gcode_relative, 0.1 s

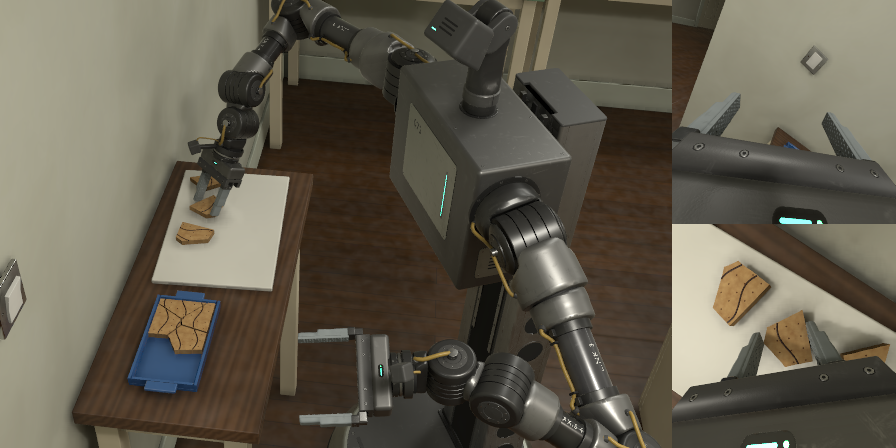R 478 -414 39, 42 17 -89, 38 -92 0, 58. L 478 386 336, 96 -28 -7, -22 -88 43, 110. Camera 734 1175 1325, -26 -72 -64, -95 31 4

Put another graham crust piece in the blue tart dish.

T1 G91 G1 X3.9 Y7.9 Z7.8 A0.0 B0.0 C1.0 S56.0
